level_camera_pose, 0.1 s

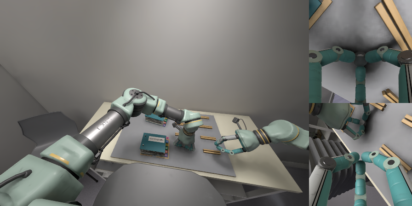R 318 498 245, -76 64 11, 63 77 -9, 5, tips 0 -11 147, 9 5 146, -9 5 146. L 174 612 299, 0 100 0, 31 0 95, 20, tips 0 17 132, 16 -9 133, -16 -9 132. Base. Camera 629, 0 67 75, 100 0 0
R579625311424564511563577491005t500500500i500500500m500500500 L543653325500600500531500595020t500500500i500500500m500500500 B500500500

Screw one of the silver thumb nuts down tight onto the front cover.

Ri501501500 L543653325500600500531500595018t500502499i497502500m503502500
